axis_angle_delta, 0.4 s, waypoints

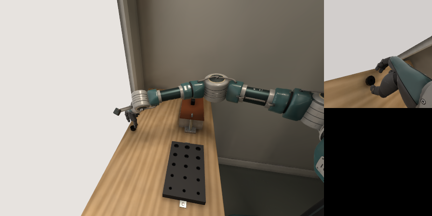R 750 -357 894, -1 -2 -100, 61 -79 1, 47, tips 15 15 124, 24 78 125, 6 78 125, -10 40 66, -21 39 59. Base. Camera 545 248 1439, 6 -81 -59, -100 -6 -1

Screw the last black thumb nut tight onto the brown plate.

position: 0.0 0.7 -1.5; rotation: 0.20 -0.48 -0.86 0.5; gripper: 3.6; thumb: 0.0 0.6 0.0; index: 0.0 -0.7 0.0; middle: 0.0 -0.5 0.0; ring: 0.0 0.0 0.0; little: 0.0 0.0 0.0
base: 0.0 0.0 0.0
